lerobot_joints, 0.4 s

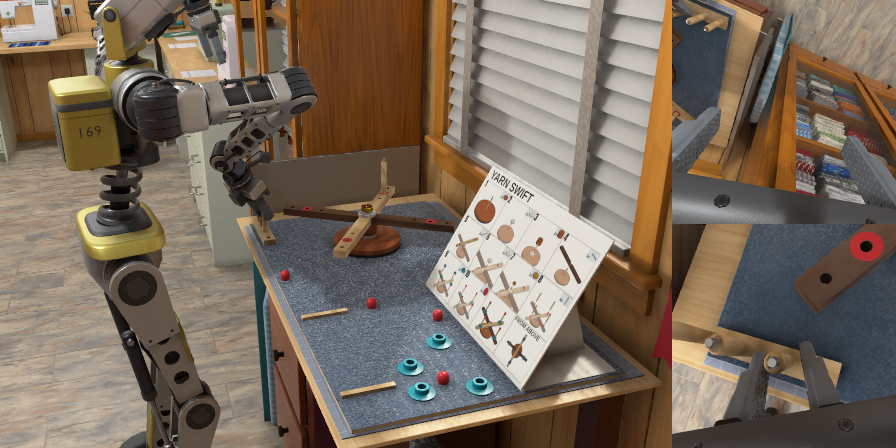R joints 92 -7 -130 112 -139 64 122, 339 62 76, 49 18 -86, 34 -94 0, 29. L joints 144 81 -103 122 -70 108 -136, 324 340 437, 26 0 -97, 0 100 0, 110. Torso joints 475. Base. Camera -227 -1614 778, 38 84 -39, 90 -43 -2
{"right_j1.pos": 92.2, "right_j2.pos": -6.8, "right_j3.pos": -130.4, "right_j4.pos": 111.9, "right_j5.pos": -139.3, "right_j6.pos": 64.2, "right_j7.pos": 122.2, "right_grip.pos": 26, "left_j1.pos": 144.3, "left_j2.pos": 80.6, "left_j3.pos": -103.0, "left_j4.pos": 121.7, "left_j5.pos": -70.5, "left_j6.pos": 108.4, "left_j7.pos": -136.4, "left_grip.pos": 100, "t1.pos": 474.7, "forward.pos": 0.0, "left.pos": 0.0, "turn_left.pos": 0.0}

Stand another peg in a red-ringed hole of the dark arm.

{"right_j1.pos": 92.2, "right_j2.pos": -6.8, "right_j3.pos": -130.4, "right_j4.pos": 111.9, "right_j5.pos": -139.3, "right_j6.pos": 64.2, "right_j7.pos": 122.2, "right_grip.pos": 0, "left_j1.pos": 144.3, "left_j2.pos": 80.6, "left_j3.pos": -103.0, "left_j4.pos": 121.7, "left_j5.pos": -70.5, "left_j6.pos": 108.4, "left_j7.pos": -136.4, "left_grip.pos": 100, "t1.pos": 474.7, "forward.pos": -0.1, "left.pos": 0.0, "turn_left.pos": 0.0}
